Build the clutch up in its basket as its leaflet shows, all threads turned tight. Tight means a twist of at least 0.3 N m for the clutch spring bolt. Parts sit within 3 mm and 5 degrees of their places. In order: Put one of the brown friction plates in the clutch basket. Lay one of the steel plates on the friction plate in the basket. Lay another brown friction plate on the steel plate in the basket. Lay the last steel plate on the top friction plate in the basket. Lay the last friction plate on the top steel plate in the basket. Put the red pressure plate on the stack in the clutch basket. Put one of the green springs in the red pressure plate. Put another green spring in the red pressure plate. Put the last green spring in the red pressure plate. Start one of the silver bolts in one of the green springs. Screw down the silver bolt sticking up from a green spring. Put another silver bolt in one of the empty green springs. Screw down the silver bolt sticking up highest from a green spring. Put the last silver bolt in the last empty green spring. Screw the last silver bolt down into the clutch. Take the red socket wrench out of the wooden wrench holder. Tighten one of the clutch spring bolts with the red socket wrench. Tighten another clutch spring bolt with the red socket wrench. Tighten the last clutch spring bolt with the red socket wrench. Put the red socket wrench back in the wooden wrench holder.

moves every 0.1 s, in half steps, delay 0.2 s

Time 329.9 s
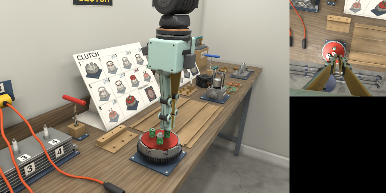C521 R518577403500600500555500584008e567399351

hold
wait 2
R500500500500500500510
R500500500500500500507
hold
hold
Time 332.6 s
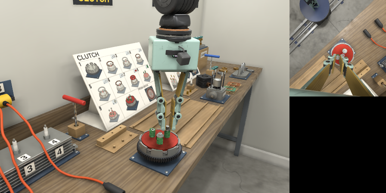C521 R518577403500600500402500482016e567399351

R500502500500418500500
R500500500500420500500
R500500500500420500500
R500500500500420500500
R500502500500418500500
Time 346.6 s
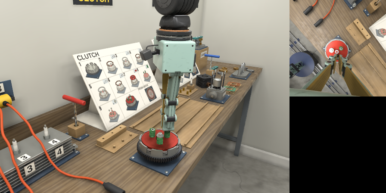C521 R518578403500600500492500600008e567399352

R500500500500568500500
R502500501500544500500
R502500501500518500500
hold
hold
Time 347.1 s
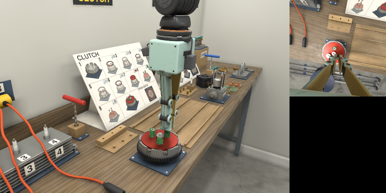C521 R518578403500600500553500585008e567399352

R500500500500498500510
R500500500500498500507
hold
hold
R500500500500492500500
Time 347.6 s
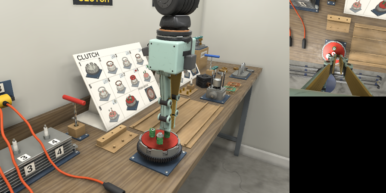C521 R518578403500600500554500584016e567399352

R500500500500468500500
R500500500500444500500
R500500500500428500500
R500500500500422500500
R500500500500420500500
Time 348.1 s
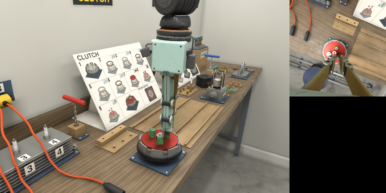C521 R518578403500600500527500596016e567399352

R500500500500418500500
R500500500500418500500
R500500500500420500500
R500500500500420500500
R500500500500418500500
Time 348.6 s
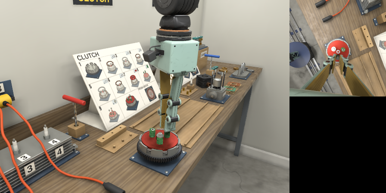C521 R518578403500600500452500588016e567399352

R500500500500418500500
R500500500500420500500
R500500500500420500500
R502500501500420500500
R502500501502420501500
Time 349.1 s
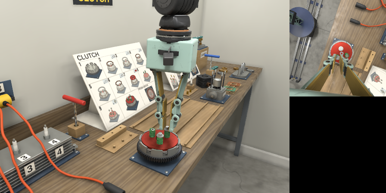C521 R518578403500600500405500530016e567399352

R500500500502418501500
R498500499500418500500
R500500500500420500500
R500500500500420500500
R500500500500418500500
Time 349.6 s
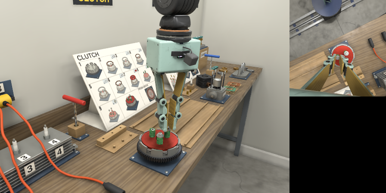C521 R518578403500600500411500455016e567399352

R499500502500418500500
R500500500500420500500
R500500500500420500500
R500502500500418500500
R500500500500418500500
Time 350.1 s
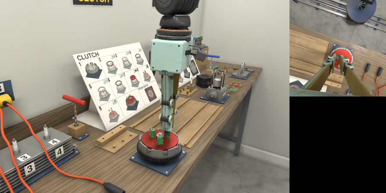C521 R518578403500600500467499405016e567399352

R500500500502420501500
R500500500502420501500
R501500498500418500500
R500500500500420500500
R500500500500420500500
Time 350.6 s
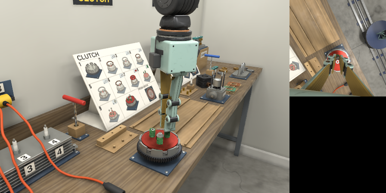C521 R518578403500600500536500407016e567399352

R500500500500420500500
R500500500500420500500
R500500500500422500500
R500500500500430500500
R500500500500448500484
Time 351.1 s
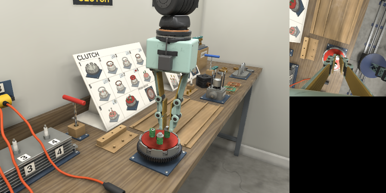C521 R518578403500600500594500465016e567399352

R500500500500474500500
hold
hold
hold
hold
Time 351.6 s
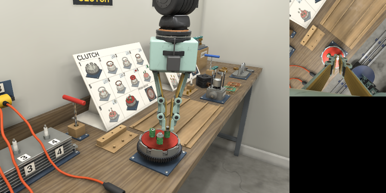C521 R518578403500600500600500496009e567399352

R500500500500512500500
R500500500500538500500
R500500500500560500500
R500500500500572500500
R500500500500578500500
R500500500500582500500
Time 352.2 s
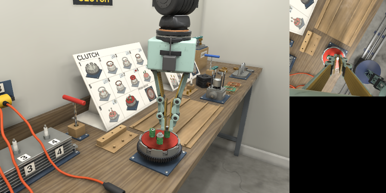C521 R518578403500600500595500470008e567399352

R500500500500582500500
R500500500500580500500
R500500500500580500500
R500500500500580500500
R500500500500582500500
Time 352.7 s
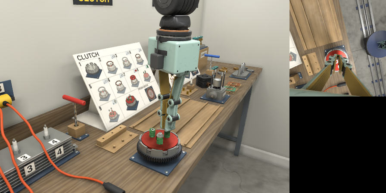C521 R518578403500600500548500413008e567399352

R500500500500582500500
R499500502500580500500
R499500502500580500500
R499500502500582500500
R499500502500582500500
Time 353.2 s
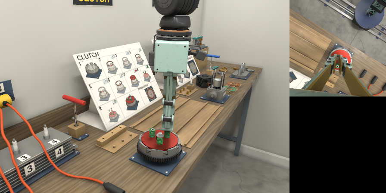C521 R518578403500600500474500403008e567399352

R499500502500580500500
R499500502500580500500
R499500502500582500500
R499500502500582500500
R499500502500580500500
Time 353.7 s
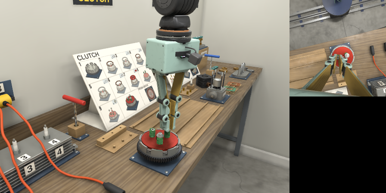C521 R518578403500600500414500449008e567399352

R501500503500580500500
R501500503500580500500
R501500503500582500500
R499500502500582500500
R500500500500580500500
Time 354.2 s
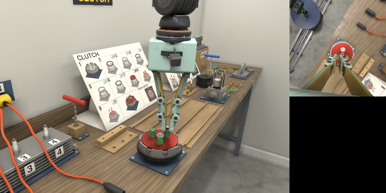C521 R518578403500600500401500516008e567399352

R502500501500580500500
R501500503500582500500
R501500503500582500500
R502500501500582500500
R502500501500580500500
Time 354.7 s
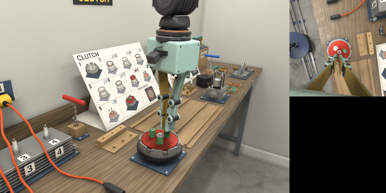C521 R518578403500600500447500585008e567399352

R502500501500580500500
R502500501500582500500
R502500501500576500500
R502500501500568500500
R502500501500548500500
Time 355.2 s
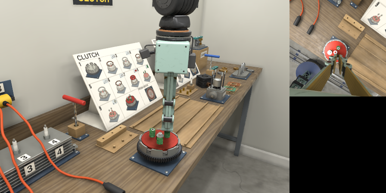C521 R518578403500600500521500598008e567399352

hold
R502500501500504500500
hold
R502500501500500500516
hold
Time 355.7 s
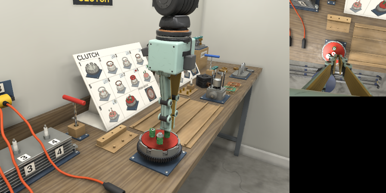C521 R518578403500600500554500584008e567399352

hold
hold
hold
hold
R498474499500498500500
R496452500500494500500
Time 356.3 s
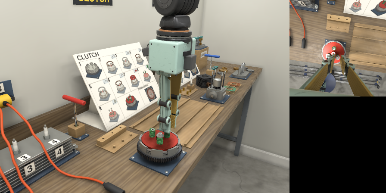C521 R519578403500600500554500584025e567399352

R487454500500470500500
R472478503498446499500
R463498503498432499500
R462504502500428500500
R460510501500426500500
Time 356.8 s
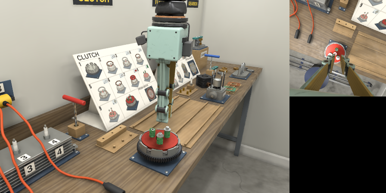C521 R514570404500600500529500596025e569395348

R462510502500426500500
R463510503501426503500
R464510501501428503500
R462508502501428503500
R462508502499428502500
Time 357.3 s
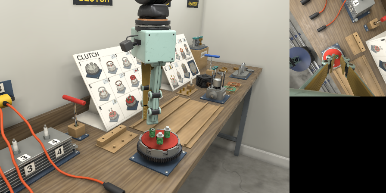C521 R504572404500600500460500592025e562400349

R462510502500428500500
R462510502502428501500
R462508500501428503500
R464508501501426503500
R463510503499426502500
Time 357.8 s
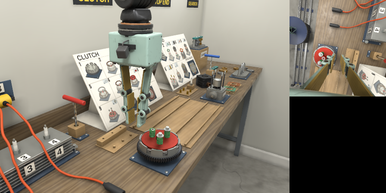C521 R495575405501600500414501551025e556406349

R462510502499428502500
R461508504501428503500
R462510500502428501500
R462510500502428501500
R462508502501426503500
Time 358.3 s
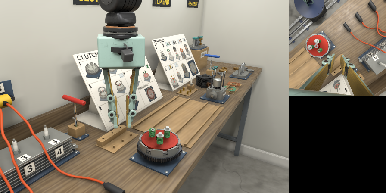C521 R483577405500600500403500477025e550411350

R463508505501426503500
R463510503499428502500
R462510500500428500500
R462508502501428503500
R462510500501428503500
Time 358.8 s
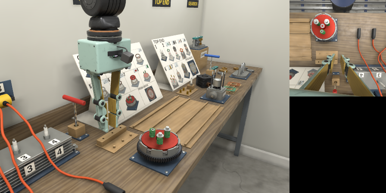C521 R473580406501600499440500420025e543417350

R463510503501426503500
R463508503501426503500
R463508503502428501500
R462510502502428501500
R461510499499428502500
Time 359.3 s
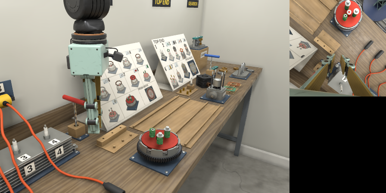C521 R463582406500600500505500400025e538424350

R463510503499428502500
R465510504501432503500
R468506503501438503500
R473506501501448503500
R478510501502458501500
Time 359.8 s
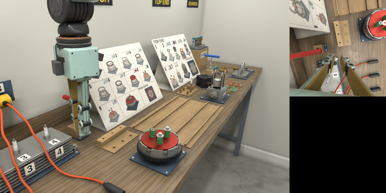C521 R454584407500600499562499421025e532431351

R485510500502468501500
R489516499501482503500
R497518501
R500514500
R500506500500500500500
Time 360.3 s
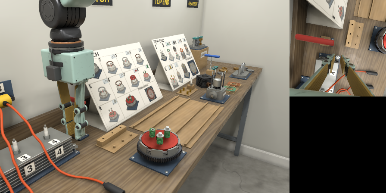C521 R449587407500600500586500448025e528436350

hold
R500500500
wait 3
R500512500500500500493
R499524502
R499528502
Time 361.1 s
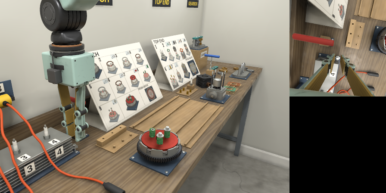C521 R449589407500600500586500448025e528437351

R500520500
R500514500
R500512500
R500508500
hold
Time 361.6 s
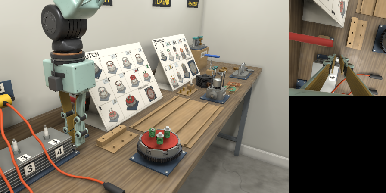C521 R449594407500600500586500448018e527440352

hold
R500498500500500500482
hold
hold
hold
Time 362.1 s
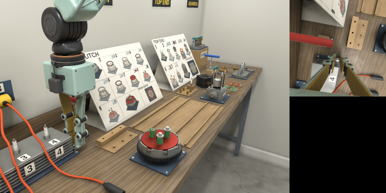C521 R449595407500600500586500448016e526441352

hold
hold
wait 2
R500478500
R503452499
R513424500500494500500
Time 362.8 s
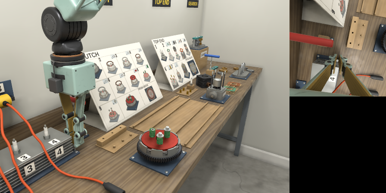C521 R449595407500600500586500448008e526441352

R527418499500484500500
R558432498498470499500
R584456500498456499500
R598476502499448497500
R600480498497446496500
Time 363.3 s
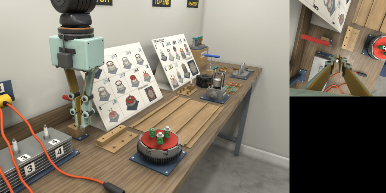C521 R455578407499600501591501460008e535426349

R600480498498446495500
R602480499500446496500
R602480499500446496500
R599482500498446495500
R591482499498450495500
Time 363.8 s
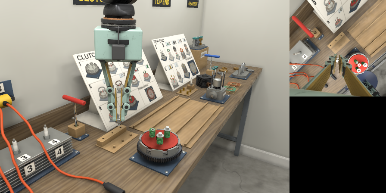C521 R485571406498600501599502514008e551409348

R578488499497456496500
R557506500500470496500
R532524502500482496500
R513530500
R504522502
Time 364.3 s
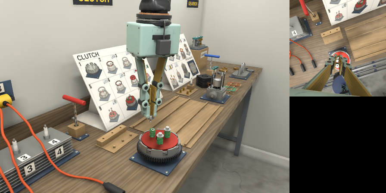C521 R504569406498600500587502549008e564399349

R499512502500500500500
hold
R500500500
hold
hold
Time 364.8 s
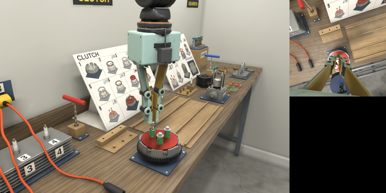C521 R506574406500600500585500552008e562401351

R500502500
R500504500
R500508500
R500510500
R500512500
R500512500
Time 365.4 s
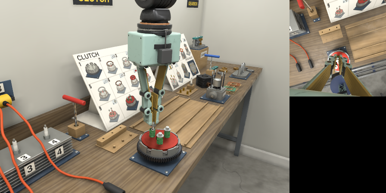C521 R506575406500600500585500552008e562402351

R500512500
R500512500
R500500500
hold
hold
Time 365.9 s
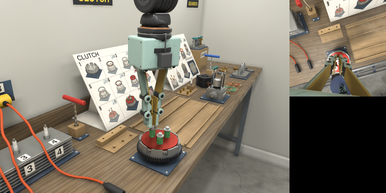C521 R506577406500600500585501552008e561403352

hold
hold
hold
R500500500500500500510
R500500500500500500507
hold
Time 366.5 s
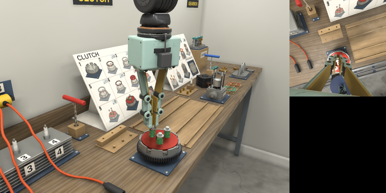C521 R506577406500600500585500552008e561403352

hold
hold
R502500496
R504500491
R507500490
